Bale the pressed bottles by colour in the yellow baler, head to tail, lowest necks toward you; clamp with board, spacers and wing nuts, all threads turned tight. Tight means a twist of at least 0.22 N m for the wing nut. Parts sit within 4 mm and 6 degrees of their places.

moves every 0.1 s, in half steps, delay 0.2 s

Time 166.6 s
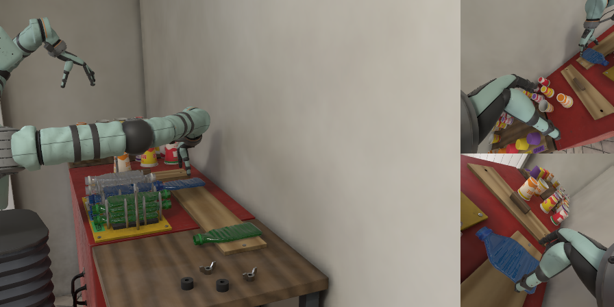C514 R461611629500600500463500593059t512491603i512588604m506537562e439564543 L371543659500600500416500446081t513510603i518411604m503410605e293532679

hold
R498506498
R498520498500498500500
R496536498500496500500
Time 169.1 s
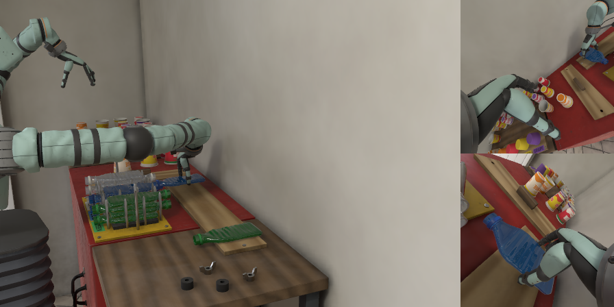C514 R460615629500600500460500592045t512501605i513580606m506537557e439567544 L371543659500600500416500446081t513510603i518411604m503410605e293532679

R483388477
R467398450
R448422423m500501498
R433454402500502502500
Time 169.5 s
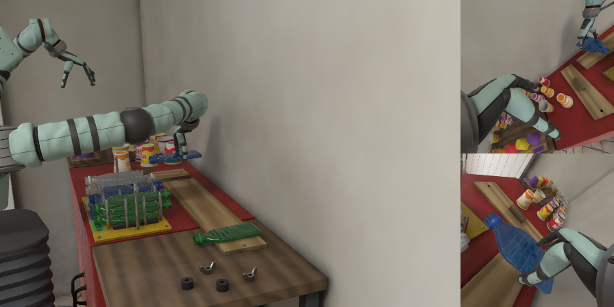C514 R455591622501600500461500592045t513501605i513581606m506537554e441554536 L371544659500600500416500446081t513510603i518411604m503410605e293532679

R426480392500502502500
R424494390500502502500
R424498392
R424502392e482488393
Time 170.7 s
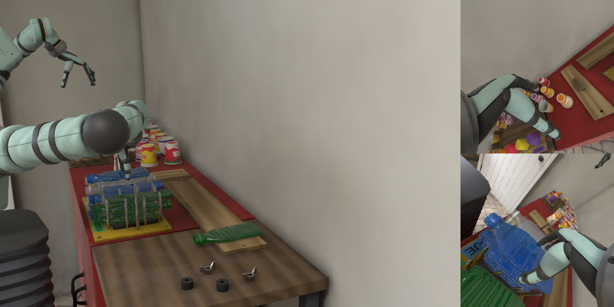C514 R424599578500600501463500593046t513501605i513581606m506538553e437549484 L372543658500600500416500446081t513510603i518411604m503410605e293532679

hold
hold
hold
hold
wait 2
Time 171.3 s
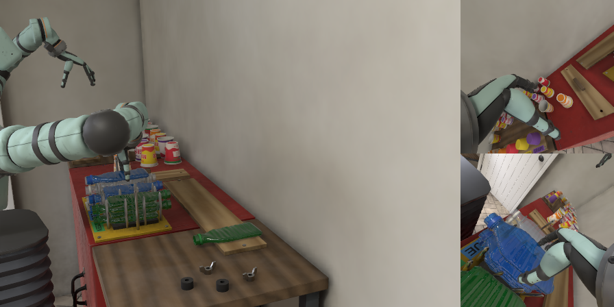C514 R424599578500600500463500593046t513501605i513581606m506538553e438549484 L371543658500600500416500446081t513510603i518411604m503410605e293532679

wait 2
R500504500500502500500
R500512498
R500520496500502500500
R500524496
R498522498500502500500
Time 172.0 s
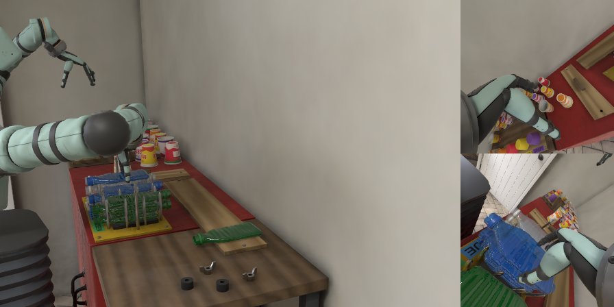C514 R424601578500600500464500593046t513501605i513581606m506538553e438551484 L371543658500600500416500446081t513510603i518411604m503410605e293532679

R498514502
R498506502
hold
hold
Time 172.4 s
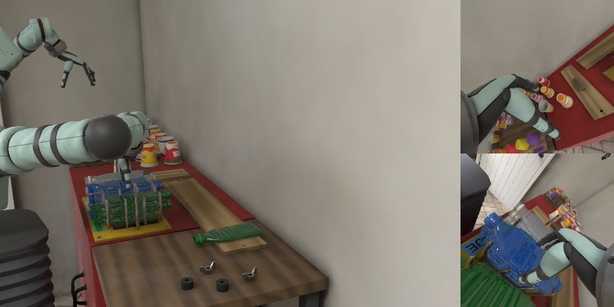C514 R424606578500600500465500594046t513501605i513581606m506538553e438552485 L371543658500600500416500446081t513510603i518411604m503410605e293532679

hold
R496498498t500504500i500497500
R496500498t500499500i500499500
Ri500501500
Rt500498500i500502500
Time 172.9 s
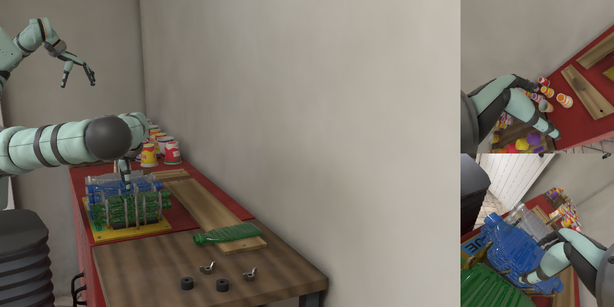C514 R424606578500600500465500594046t513501605i513581605m506538553e438552485 L371543658500600500416500446081t513510603i518411604m503410605e293532679

Rt500498500i500502500
Rt500498501i500502500
Rt500494499i500504499m500499504
Rt500494499m500499506
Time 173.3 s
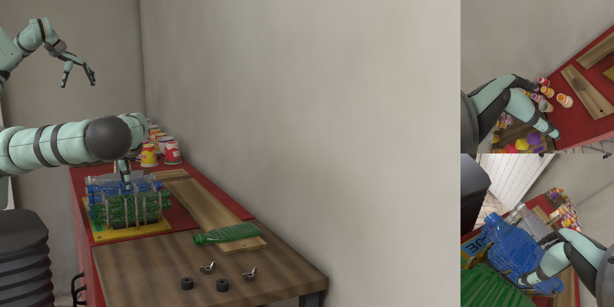C514 R424606578500600500465500594051t513498605i513584605m506538553e438552485 L371543658500600500416500446081t513510603i518411604m503410605e293532679

Rm500498506
Rm500500505
Rm500500504
Rt500501500i500499500
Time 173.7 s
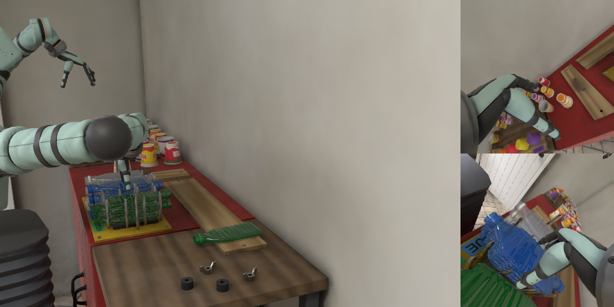C514 R424606578500600500465500594057t513492604i512587604m506536559e438552485 L371543658500600500416500446081t513510603i518411604m503410605e293532679

R498496496
R500492496
R498484496
R498472498
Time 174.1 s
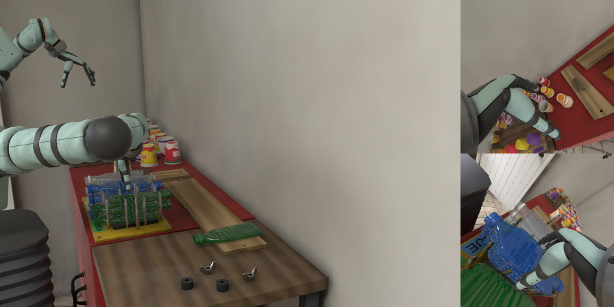C514 R424606578500600500465500594056t513493604i513586604m506536562e438552484 L371543658500600500416500446081t513510603i518411604m503410605e293532679

R500450498
R510432493
R539434474
R569448456
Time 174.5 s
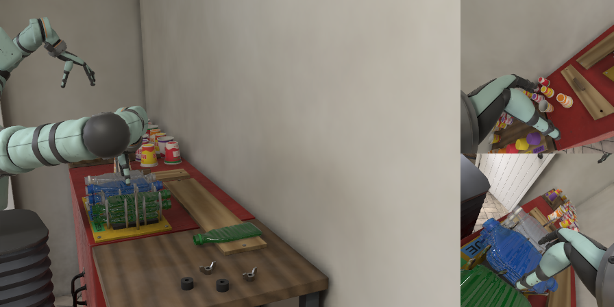C514 R425596577500600500465500594056t513493604i513586604m506536562e437549483 L371543658500600500416500446081t513510603i518411604m503410605e293532679

R587472441
R598492435
R602500433
R602502433498498500500
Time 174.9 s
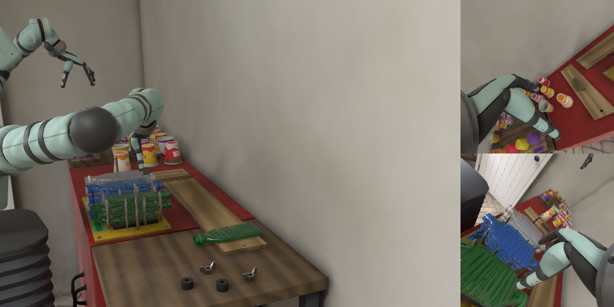C514 R444589565500600501465499594056t513493604i513586604m506536562e432547475 L371543658500600500416500446081t513510603i518411604m503410605e293532679

R602502435
R600502435
R600504433
R602504433e517506527
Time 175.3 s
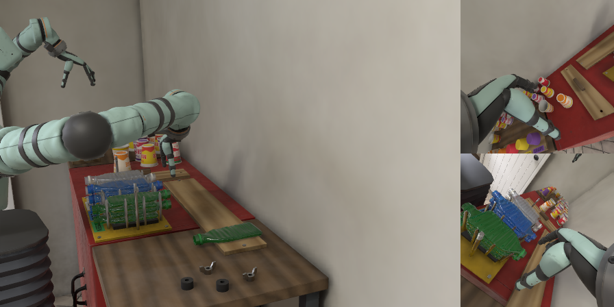C514 R464589553499600501464499593056t513493604i513586604m506536562e432549473 L371543658500600500416500446081t513510603i518411604m503410605e293532679

R602506433e524508539
R600512435e529514552
R587536443
R573562454
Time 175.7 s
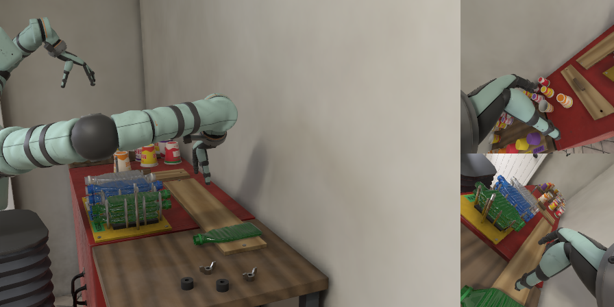C514 R489591536499600501464498593056t513493604i513586604m506536562e437551481 L371543658500600500416500446081t513510603i518411604m503410605e293532679

R546574470
R521574485496498496500
R506556494
R498532498498500498500
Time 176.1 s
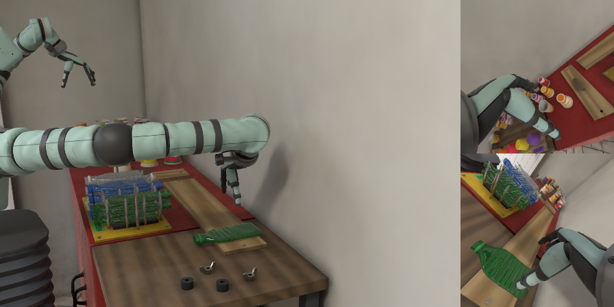C514 R500606529499600501463499593056t513493604i513586604m506536562e441559490 L372543658500600500416500446081t513510603i518411604m503410605e293532679

R496512500
hold
R496498502
hold
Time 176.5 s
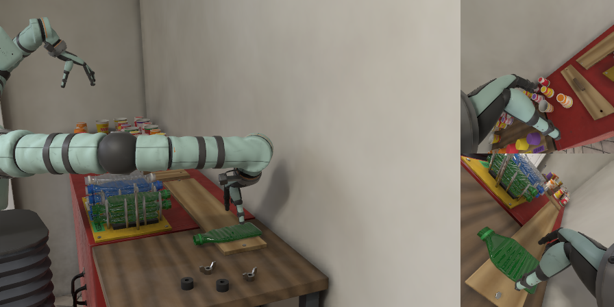C514 R501611529500600500463500593056t513493604i513586604m506536562e442562491 L371543658500600500416500446081t513510603i518411604m503410605e293532679

hold
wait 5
R496496502
hold
R496496500
